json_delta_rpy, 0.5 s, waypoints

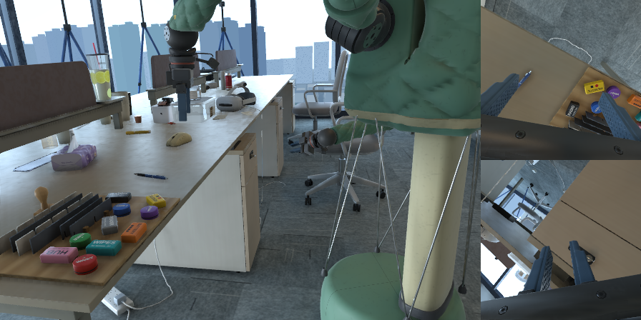R 589 -212 638, 92 -3 -38, -29 59 -75, 25. L 380 639 975, 5 3 -100, -70 72 -1, 110. Base. Camera -412 1295 1140, 64 -71 -29, -75 -66 -5

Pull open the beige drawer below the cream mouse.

{"right": {"position": {"x": 62.0, "y": 42.9, "z": -18.0}, "rotation": {"roll": -23.2, "pitch": -14.7, "yaw": 27.4}}, "left": {"position": {"x": -92.2, "y": 147.3, "z": 64.4}, "rotation": {"roll": 0.9, "pitch": -0.6, "yaw": -13.6}}, "base": {"forward": 0.0, "left": 0.1, "turn_left": 0.0}}
